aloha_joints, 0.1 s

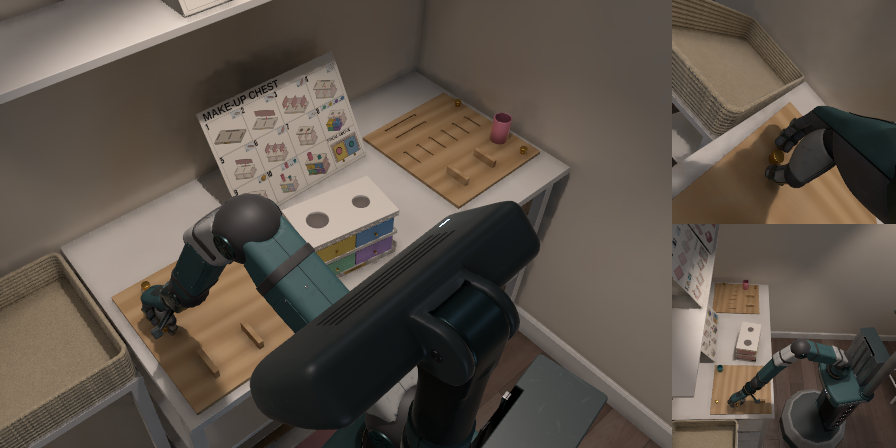R joints -1 52 101 -9 1, 660 21 812, 0 1 -100, 100 0 0, 32, tips 15 24 124, 24 70 126, 6 70 125. Torso joints 653. Base. Camera -147 391 1980, 45 -52 -73, -75 -66 0
[-0.010, 0.902, 1.758, -0.163, 0.010, 0.33, 0.015, 0.024, 0.124, 0.024, 0.070, 0.126, 0.006, 0.070, 0.125, 0.653, 0.000, 0.000, 0.000]

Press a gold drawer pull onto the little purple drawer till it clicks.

[-0.010, 0.903, 1.758, -0.165, 0.010, 0.33, 0.015, 0.024, 0.125, 0.024, 0.070, 0.126, 0.006, 0.070, 0.125, 0.653, 0.000, 0.000, 0.000]
